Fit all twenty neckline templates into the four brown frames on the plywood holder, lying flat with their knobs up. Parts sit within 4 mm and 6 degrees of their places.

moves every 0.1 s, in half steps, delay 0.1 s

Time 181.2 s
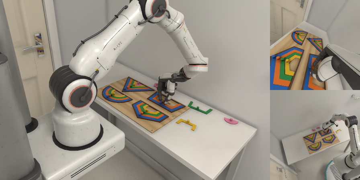C530 R545661509486599494447497585006t521547676i522586678m509562598r486558589l469556580e514529443

R526466492501496497500l501500502
R552470485501492494500m500500503r500500502l501500502
R575480479503492493500m500500503
R585492477504490492500m500500503r500500501l500499502
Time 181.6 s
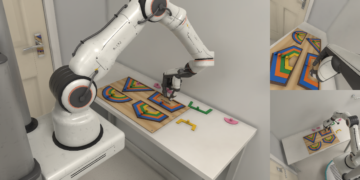C530 R553654508489599495444498583006t521547676i522586678m509562602r486557593l470556583e515528441

R592498475504490492500m500500503
R592498475503490493500
R590500476504490492500
R584504478504490492500
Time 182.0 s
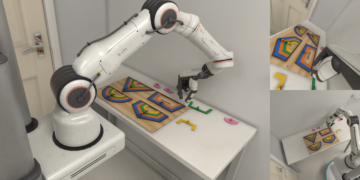C530 R574654503494600498438498578006t521547676i522586678m509562605r486557594l470555585e523536439

R572508481502492492500
R557514484502494492500
R535516491501496494500
R518516495501496497500
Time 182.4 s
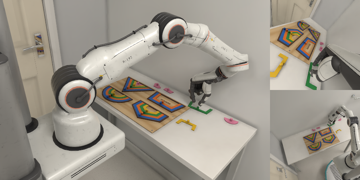C530 R589656499499600500433499574006t521547676i522586678m509562605r486557594l470555585e531547437

R506510498501498497500
hold
hold
hold
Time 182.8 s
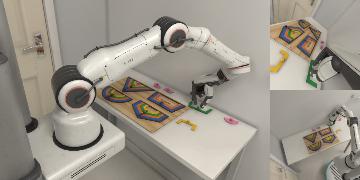C530 R590658499500600500432500574006t521547676i522586678m509562605r486557594l470555585e532551437

hold
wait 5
R498508501
R498520501
R497522499
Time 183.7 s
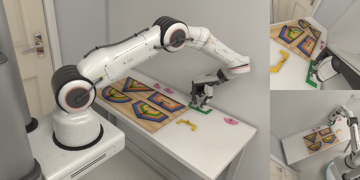C530 R591659499500600500432500574006t521547676i522586678m509562605r486557594l470555585e532551438

R499516498
hold
R499500498
hold
